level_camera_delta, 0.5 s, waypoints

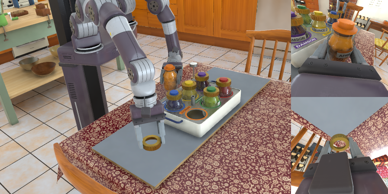R -34 542 701, 4 98 -18, 98 0 22, 58. L 59 580 1194, -21 17 -96, -98 1 21, 69. Base. Camera 660, -5 48 88, 100 10 0

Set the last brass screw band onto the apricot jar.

R533453691501469501490 L500499500500500500489 B500500500
